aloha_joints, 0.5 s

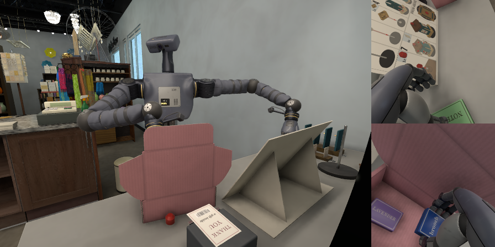R joints 64 27 -68 100 37 -81 57, 587 -59 973, 0 0 -100, 99 14 0, 47, tips 16 14 125, 21 76 125, 5 76 125, -12 76 121, -27 72 110. L joints 72 100 -91 89 127 -54 -68, 380 555 951, -4 2 -100, -76 65 4, 65, tips 15 -7 125, 21 -86 125, 4 -87 126, -13 -87 121, -28 -88 110. Torso joints 738. Base. Camera 1146 -72 1262, -96 15 -21, 16 99 0
[1.258, 1.745, -1.593, 1.562, 2.222, -0.936, -1.188, 0.68, 0.015, -0.007, 0.125, 0.021, -0.086, 0.125, 0.004, -0.087, 0.126, -0.013, -0.087, 0.121, -0.028, -0.088, 0.110, 1.110, 0.476, -1.193, 1.742, 0.647, -1.415, 0.987, 0.49, 0.016, 0.014, 0.125, 0.021, 0.076, 0.125, 0.005, 0.076, 0.125, -0.012, 0.076, 0.121, -0.027, 0.072, 0.110, 0.738, 0.000, 0.000, 0.000]

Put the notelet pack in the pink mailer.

[1.238, 1.695, -1.720, 1.383, 2.443, -0.937, -1.516, 0.68, 0.015, -0.006, 0.125, 0.020, -0.087, 0.125, 0.004, -0.087, 0.126, -0.013, -0.087, 0.121, -0.028, -0.090, 0.109, 1.110, 0.477, -1.193, 1.743, 0.647, -1.415, 0.988, 0.34, 0.016, 0.027, 0.123, 0.021, 0.070, 0.124, 0.004, 0.072, 0.125, -0.012, 0.074, 0.121, -0.027, 0.072, 0.110, 0.738, 0.000, 0.000, 0.000]
